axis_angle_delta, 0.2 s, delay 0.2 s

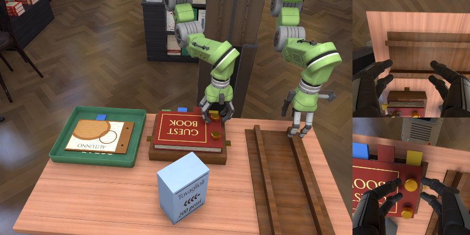R 386 -53 944, 0 0 -100, -20 98 0, 40, tips 18 -28 146, 18 29 147, -18 28 147, -18 -28 146. L 435 204 984, 0 -1 -100, 100 4 -1, 79, tips 18 48 146, 18 -48 146, -18 -48 147, -18 48 146. Base. Camera 1095 -113 1609, -71 -9 -69, -12 99 0

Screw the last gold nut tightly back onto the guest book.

right position: -0.4 0.6 -0.1; rotation: -0.01 0.00 1.00 51.6; gripper: 4.0; thumb: 0.0 0.0 0.0; index: 0.0 0.1 0.0; middle: 0.0 -0.1 -0.1; ring: 0.0 0.0 0.0
left position: 0.0 0.0 0.0; gripper: 7.9; thumb: 0.0 0.0 0.0; index: 0.0 0.0 0.0; middle: 0.0 0.0 0.0; ring: 0.0 0.0 0.0
base: 0.0 0.0 0.0
